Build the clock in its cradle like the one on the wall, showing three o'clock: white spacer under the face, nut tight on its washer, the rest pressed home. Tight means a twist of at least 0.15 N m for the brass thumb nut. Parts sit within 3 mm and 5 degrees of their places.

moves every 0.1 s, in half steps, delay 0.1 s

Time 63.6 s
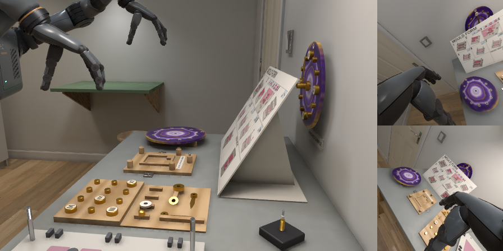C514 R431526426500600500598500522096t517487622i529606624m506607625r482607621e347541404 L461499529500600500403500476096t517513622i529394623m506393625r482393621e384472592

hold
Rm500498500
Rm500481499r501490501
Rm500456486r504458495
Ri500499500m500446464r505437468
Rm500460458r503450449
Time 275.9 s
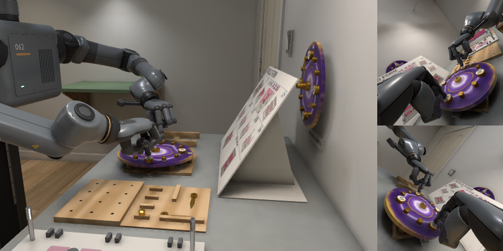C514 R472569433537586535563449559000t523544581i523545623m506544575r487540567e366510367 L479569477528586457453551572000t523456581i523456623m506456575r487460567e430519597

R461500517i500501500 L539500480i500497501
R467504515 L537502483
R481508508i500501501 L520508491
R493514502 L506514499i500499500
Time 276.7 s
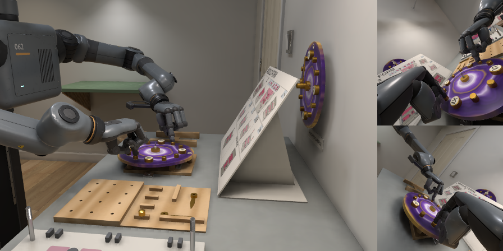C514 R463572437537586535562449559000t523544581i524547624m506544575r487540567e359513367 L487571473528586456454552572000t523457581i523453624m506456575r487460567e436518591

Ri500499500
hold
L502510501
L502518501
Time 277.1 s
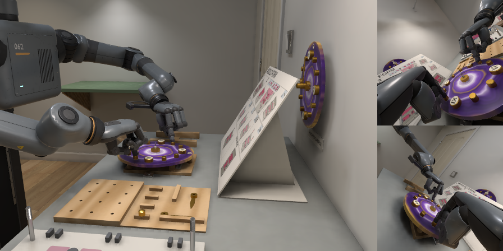C514 R463572437537586536562448559000t523544581i524548624m506544575r487540567e359513367 L487571473528585456454552572000t523457581i523453624m506456575r487460567e436518591

L502526501
Ri500498499 L502528501
L503530500
Ri500498499 L504530501
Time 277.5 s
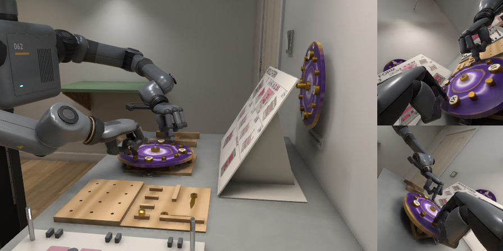C514 R463572437538586535562448559000t523544581i524548624m506544575r487540567e359513367 L487571473528585455454553571000t523457581i524452624m506456575r487460567e436519591

R504506498i500499500 L506528502
Ri500501500 L503528503
Ri500499500 L500528503504498501500
Ri500498499 L498528499
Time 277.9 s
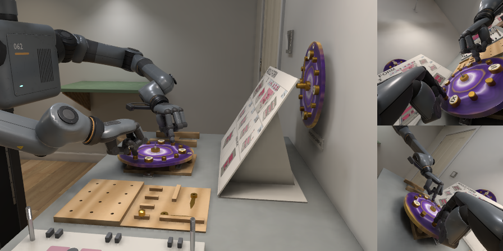C514 R463572437538586535562448559000t523544581i524548624m506544575r487540567e359513367 L487571473528585455454553571000t523457581i524452624m506456575r487460567e436519591

R504508498 L501524496
R504516498i500498499 L503514497
R504524498i500499500 L503504500i500501499
R503528497i500500501 L503504500
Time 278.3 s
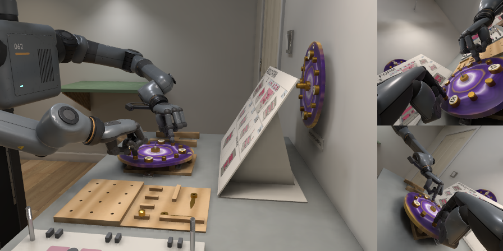C514 R463572437538585536562448559000t523544581i523547624m506544575r487540567e359513367 L487571473529585456454553571000t523457581i524452624m506456575r487460567e435519591

R503530497499502502500i500499500
R503528500i500496499
R503528500
R501528496i500496498
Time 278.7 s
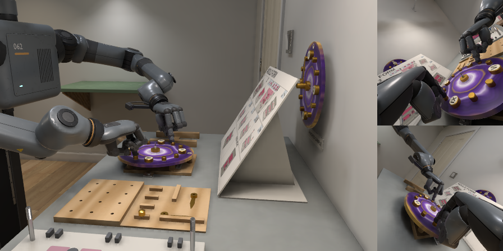C514 R463572437539585536562447558000t523544581i524548624m506544575r487540567e358515367 L487571473529585457454552572000t523457581i524452624m506456575r487460567e436519591

R501528493 L503506500
R507528495i500495498 Li500500499
R508524496 Li500500499
R504510495 L504506498
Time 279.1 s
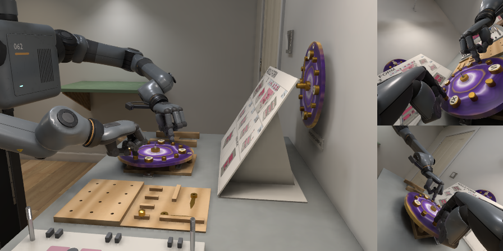C514 R463572437539585536561447558000t523544581i524549624m506544575r487540567e359515367 L487571473529585457454552572000t523457581i524452624m506456575r487460567e436519591

R501498496i499494498 L504502498i500499499
R503486497i500495498 L503488500
R497478503i500495498 L505478497i500498500
R485482519i500499499 L512482482i500499500
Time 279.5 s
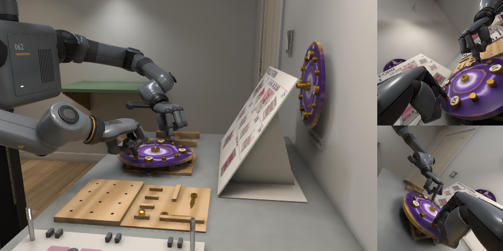C514 R464571437538586535563448558000t523544581i523546623m506544575r487540567e359512367 L488570473528586457453552572000t523457581i523453624m506456575r487460567e436518591

R475494531i500501500 L521494471i500500501
R472502534 L528500466
R476504529i500502501 L525502469
R487508516 L512508482i500501500
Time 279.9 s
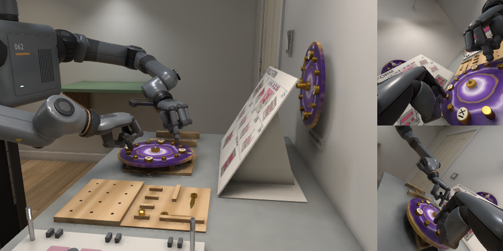C514 R459569443538586535563449559000t523543581i523546623m506544575r487540567e356514367 L492568467528586457453552572000t523456581i523453624m506456575r487460567e440516586

R495514506 L504514495i500501500
R499518502 L500516500i500501500
R500516500i500499500 L500516500
R500510500
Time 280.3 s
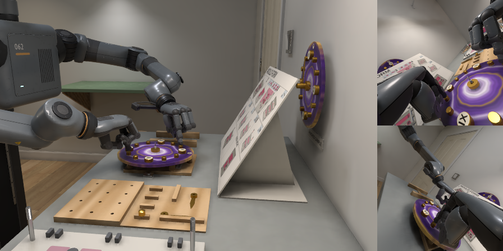C514 R457571445538586535563449559000t523544581i524548624m506544575r487540567e354517367 L494570465528586457453552572000t523456581i524452624m506456575r487460567e441518583

hold
hold
Ri500498499 L502516501
L500524500
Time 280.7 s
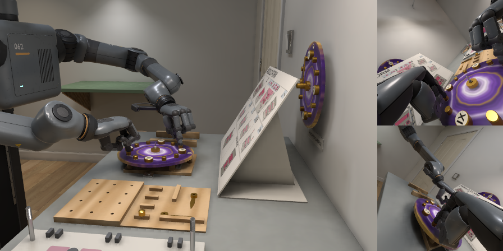C514 R457572445538586535562448559000t523544581i524548624m506544575r487540567e354518368 L493571465528585457453552572000t523456581i524452624m506456575r487460567e441518583

Ri500497499 L499528502
Ri500496499 L502530501i500502499
Ri500497499 L504530501i500503499
L506530502i500504499
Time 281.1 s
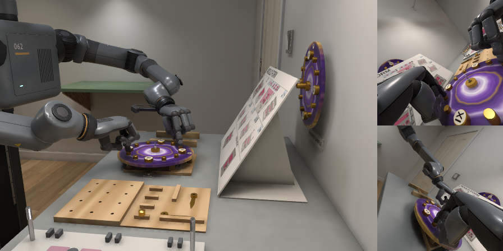C514 R457572445538586535562448559000t523544581i524548624m506544575r487540567e354518368 L493571465529585455454553571000t523456581i524451624m506456575r487460567e441520583

L502528504
L499528504
L500528500i500504498
R504508498 L501526496
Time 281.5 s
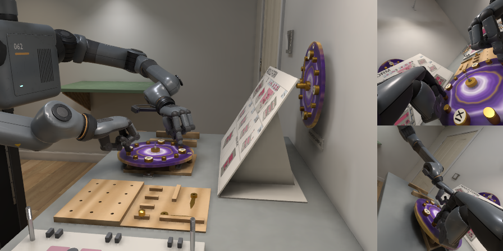C514 R457572445538586535562448559000t523544581i524547624m506544575r487540567e354518368 L493572465529585455454553571000t523456581i524451625m506456575r487460567e441520583

R504516498 L501514498
R503524497 L502504501i500505498
R501528496i500498499 L502502501
R501530498 L502504501i499506498
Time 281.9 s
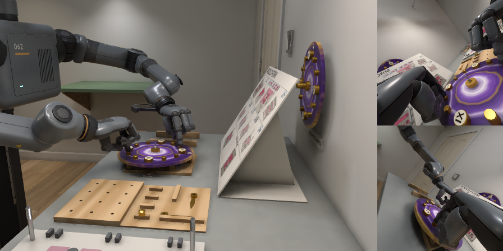C514 R457572445538585536562447559000t523543581i524547624m506544575r487540567e354519368 L493571465529585456454552571000t523456581i524451624m506456575r487460567e441519583

R501530498i500497499
R500528500i500498499 Li499506498
R500528497i500497499 Li499506498
R502528494 L503506503i500504498
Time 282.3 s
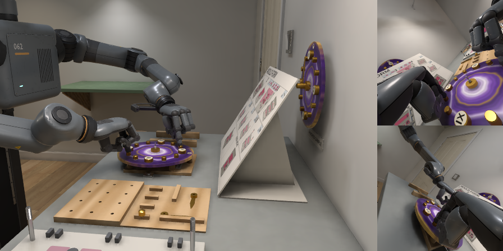C514 R457573445539585536561447559000t523543581i524548624m506544575r487540567e354520368 L493571465529585457454552572000t523456581i523454624m506456575r487460567e441519583

R504528495
R508526496i500494498
R507514498 Li500505498
R503500497 L503504500i500504498
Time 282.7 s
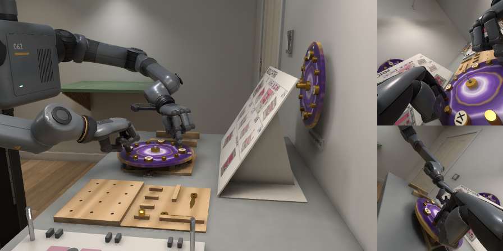C514 R457573445538585536561447559000t523544581i524549624m506544575r487540567e354519368 L493571465529585456454552572000t523456581i523454623m506456575r487460567e441518583

R501488498i500494498 L503492500
R500476500499500502500 L503480500503500503500i500505498
R500470503492500506500i500498499 L500472497508500506500i500501500
R501474506487500513500i500501500 L498472499515500510500i500498501
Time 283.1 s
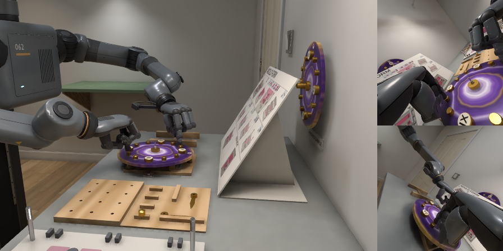C514 R458570445537586535563449559000t523543581i523545623m506544575r487540567e355516367 L494569465528586457453551572000t523456581i523458621m506456575r487460567e442516583

R502476504485498516500 L503476500520500511500i500498501
R503476500485500516500e537414505 L506476499520500511500
R503474497485502516500i500499500e523432506 L504476498518500512500
R501472498485500516500i500499500e519452508 L501474498517500511500i500499500e509454476
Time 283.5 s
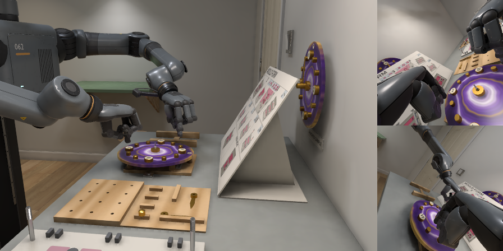C514 R458564445528592526567462563000t523544581i523546623m506544575r487540567e363499367 L494563465521593469449538578000t523456581i523455623m506456575r487460567e445501578

R499472502483498517500i500501500e521462506 L500472497518500512500e506460474
R499472504480500522500e529470508 L503470497524500515500i500498501
R502474504478500521500 L501474496525500517500i500501500
R502484504487498513500i500501501 L501484496514500511500i500501500
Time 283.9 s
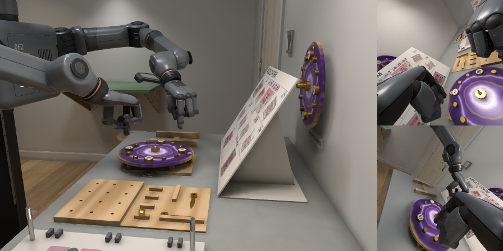C514 R458558445515598514572480567000t523543581i523547624m506544575r487540567e367490368 L494557465512598483446520582000t523456581i523453623m506456575r487460567e447492573

Li500501500
R499498502499500502500i500501500
Ri500499500
hold
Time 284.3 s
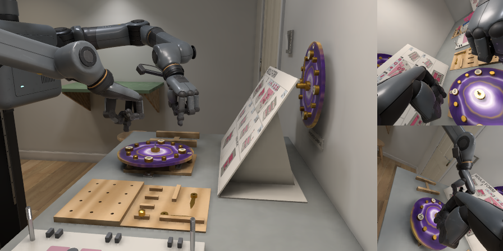C514 R458556445509599508572488568000t523544581i524547624m506544575r487540567e370489369 L494555465506599490446512583000t523456581i523453624m506456575r487460567e448491570

R503504497503502497500i500499500 L498504506497498497500
R507514488509506489500 L489514517488492490500
R511524480517510483500 L477524528478488482500
R511524480518512481500 L472526529474488481500
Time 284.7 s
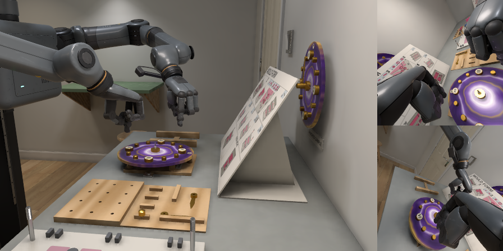C514 R459558444512599511573484566000t523544581i524547624m506544575r487540567e368489369 L493557466510598486444518581000t523456581i523453624m506456575r487460567e447490573

R508520484515510481500 L475524521477490484500e482546550
R509516486514508483500 L485522516480490486500e482576550
R508516491514508483500e487524494 L490520518481490485500e479578545
R508518491514508483500e477562494 L492520516484490485500e475570537
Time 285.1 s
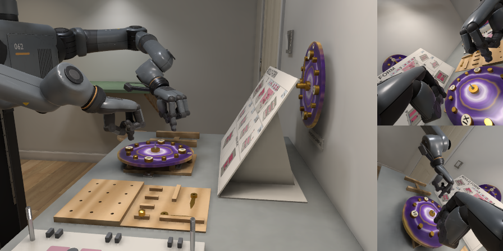C514 R461562440526594520575467558000t523544581i524548624m506544575r487540567e363495367 L488562470524592470441538571000t523456581i523453624m506456575r487460567e443498584

R499536489515506481500 L491520511487492487500
R502542478516510480500 L493524505491494492500
R509526474512512482500 L496518502
R505514481 L499510502500500497500e493522505
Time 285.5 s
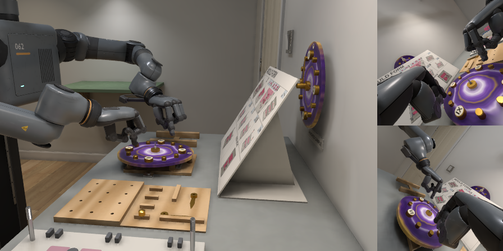C514 R463566439539588527572452550000t523544581i524548624m506544575r487540567e356513367 L487566473534586463441550563000t523456581i523453624m506456575r487460567e438512590

L502504501500500497500e496514502
hold
hold
hold
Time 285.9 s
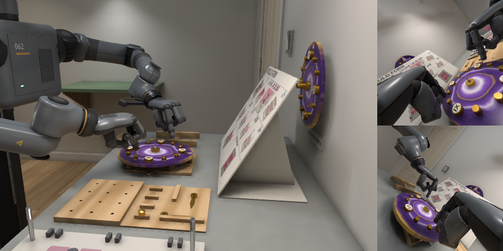C514 R464568436543586528572449547000t523544581i524548624m506544575r487540567e352520368 L487567473535586462442552563000t523456581i523453624m506456575r487460567e437514590

hold
R496504502 L500502500
R495510503 L500506500e496514502
R496512502 L499510502e493522502
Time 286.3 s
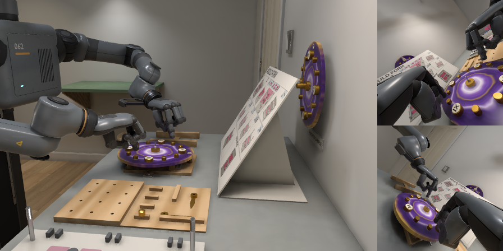C514 R463568436543586528572449547000t523544581i524548624m506544575r487540567e352520368 L487568473535586462442552563000t523456581i523453624m506456575r487460567e437515590

R499514502 L500512500e494522501
R500516500 L498516499e494522501
R500516500 L500516500e494520501
L500510500e496516499
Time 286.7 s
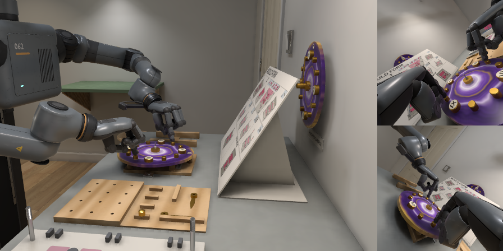C514 R463572437543586528572449547000t523544581i524548624m506544575r487540567e351523369 L487570473535586463441551563000t523456581i523453624m506456575r487460567e436519591

R500506500
hold
Li500501500
R500508500
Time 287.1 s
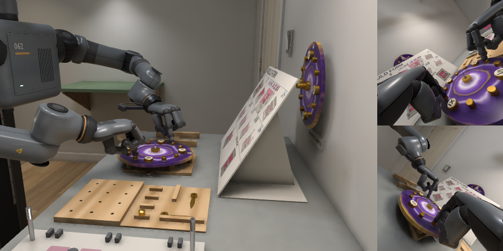C514 R463572437543586528571448547000t523544581i524548624m506544575r487540567e351524369 L487571473536586462442552563000t523456581i524453624m506456575r487460567e435521591

R500516500i500498499
R500526500
R501530498i500497499
R501532498 Li500502499
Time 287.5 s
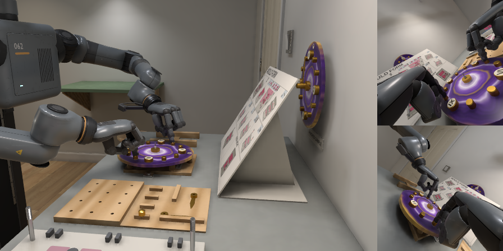C514 R463573437544585528571448547000t523544581i524549624m506544575r487540567e351525369 L487571473536585462442552563000t523456581i524452624m506456575r487460567e435521591

hold
Ri500495498 Li500503499
R504530498i499494498 Li500501500
Li500502500
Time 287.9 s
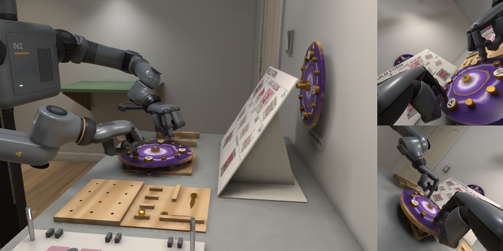C514 R462573437544585529571447547000t523544581i524550625m506544575r487540567e351526370 L486571473536585462442552563000t523456581i524452624m506456575r487460567e435521591

R506530499 Li500504499
Ri499493497
R503532500i499493497
R498532499
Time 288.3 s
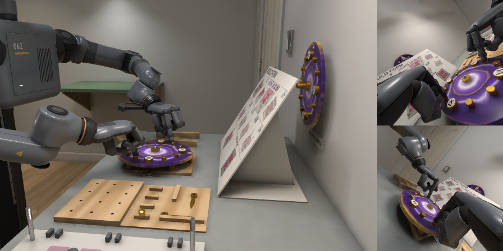C514 R463573437544585529571447547000t523544581i524549624m506544575r487540567e351526370 L486571473536585462442552563000t523456581i524452624m506456575r487460567e435521591

R498532496i499493497
R498530493i499490496 Li500503499
R502530494
R507530495 Li500504499
